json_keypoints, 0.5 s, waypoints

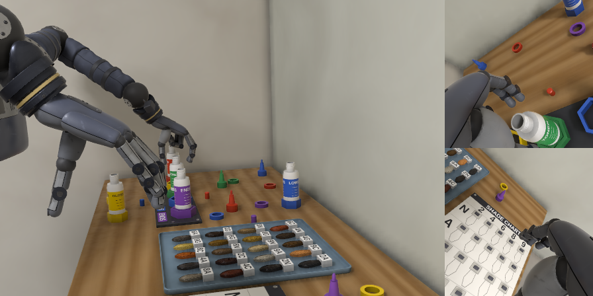R 406 -315 238, 0 0 -100, 96 30 0, 96, tips 15 -12 123, 21 106 124, 4 106 125, -13 107 122, -28 104 102. L 376 492 122, 0 0 -100, -93 -36 0, 61, tips 15 -8 125, 24 -84 125, 6 -84 126, -10 -41 59, -22 -39 54. Base. Camera 573 -849 395, -5 98 -18, 100 4 -5
{"right": {"points": [405.7, -314.3, 357.6, 350.3, -331.8, 237.7, 461.1, -297.5, 237.5], "thumb": [15.0, -12.0, 123.1], "index": [21.1, 105.7, 124.2], "middle": [4.0, 106.3, 125.3], "ring": [-12.5, 106.7, 121.6], "little": [-28.2, 104.4, 102.2]}, "left": {"points": [376.3, 492.1, 241.8, 338.5, 477.3, 121.9, 414.0, 506.7, 121.8], "thumb": [14.8, -8.2, 124.6], "index": [24.2, -83.9, 125.3], "middle": [6.0, -84.4, 125.7], "ring": [-9.8, -41.1, 59.5], "little": [-21.5, -39.5, 54.4]}, "base": [0.0, 0.0, 0.000]}

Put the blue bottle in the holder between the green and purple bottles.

{"right": {"points": [405.8, -314.4, 357.5, 350.4, -331.9, 237.6, 461.2, -297.6, 237.5]}, "left": {"points": [447.1, 468.2, 277.9, 408.8, 452.8, 157.9, 485.3, 483.4, 157.8], "thumb": [14.9, -8.1, 124.6], "index": [24.2, -85.2, 125.3], "middle": [5.9, -85.8, 125.7], "ring": [-9.8, -40.9, 64.4], "little": [-21.3, -39.6, 57.5]}}
